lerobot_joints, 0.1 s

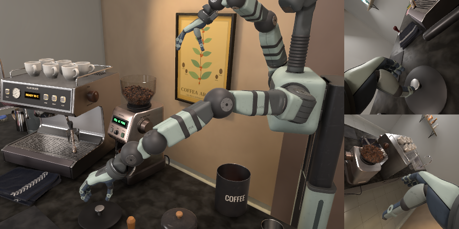R joints 161 -16 56 52 77 -52 -25, 466 53 476, 0 0 -100, 100 0 0, 81, tips 13 -10 103, 18 89 104, 3 90 105, -11 90 102. L joints 106 32 -20 43 -28 -14 -3, 656 529 77, 13 1 -99, -98 -17 -13, 45, tips 12 -10 104, 18 -68 106, 4 -69 105, -10 -69 102. Torso joints 799. Camera 270 1164 613, 22 -91 -35, -97 -24 1
{"right_j1.pos": 161.0, "right_j2.pos": -16.1, "right_j3.pos": 56.0, "right_j4.pos": 52.4, "right_j5.pos": 76.7, "right_j6.pos": -51.8, "right_j7.pos": -25.5, "right_grip.pos": 100, "right_thumb_x.pos": 12.5, "right_thumb_y.pos": -10.3, "right_thumb_z.pos": 103.3, "right_index_x.pos": 17.8, "right_index_y.pos": 89.0, "right_index_z.pos": 104.3, "right_middle_x.pos": 3.3, "right_middle_y.pos": 89.6, "right_middle_z.pos": 105.3, "right_ring_x.pos": -10.6, "right_ring_y.pos": 89.9, "right_ring_z.pos": 102.2, "left_j1.pos": 105.8, "left_j2.pos": 31.8, "left_j3.pos": -20.4, "left_j4.pos": 43.3, "left_j5.pos": -27.6, "left_j6.pos": -13.8, "left_j7.pos": -2.6, "left_grip.pos": 56, "left_thumb_x.pos": 12.4, "left_thumb_y.pos": -10.3, "left_thumb_z.pos": 104.4, "left_index_x.pos": 17.9, "left_index_y.pos": -68.2, "left_index_z.pos": 105.6, "left_middle_x.pos": 3.5, "left_middle_y.pos": -68.6, "left_middle_z.pos": 105.3, "left_ring_x.pos": -10.3, "left_ring_y.pos": -68.8, "left_ring_z.pos": 102.0, "t1.pos": 799.0}

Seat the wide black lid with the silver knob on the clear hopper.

{"right_j1.pos": 160.9, "right_j2.pos": -16.1, "right_j3.pos": 56.0, "right_j4.pos": 52.3, "right_j5.pos": 76.7, "right_j6.pos": -51.8, "right_j7.pos": -25.5, "right_grip.pos": 100, "right_thumb_x.pos": 12.5, "right_thumb_y.pos": -10.3, "right_thumb_z.pos": 103.3, "right_index_x.pos": 17.8, "right_index_y.pos": 89.0, "right_index_z.pos": 104.3, "right_middle_x.pos": 3.3, "right_middle_y.pos": 89.6, "right_middle_z.pos": 105.3, "right_ring_x.pos": -10.6, "right_ring_y.pos": 89.9, "right_ring_z.pos": 102.2, "left_j1.pos": 105.3, "left_j2.pos": 31.9, "left_j3.pos": -20.2, "left_j4.pos": 43.1, "left_j5.pos": -27.7, "left_j6.pos": -13.6, "left_j7.pos": -2.7, "left_grip.pos": 51, "left_thumb_x.pos": 12.4, "left_thumb_y.pos": -13.3, "left_thumb_z.pos": 104.4, "left_index_x.pos": 17.9, "left_index_y.pos": -67.3, "left_index_z.pos": 105.6, "left_middle_x.pos": 3.5, "left_middle_y.pos": -67.1, "left_middle_z.pos": 105.3, "left_ring_x.pos": -10.3, "left_ring_y.pos": -65.8, "left_ring_z.pos": 102.0, "t1.pos": 799.0}
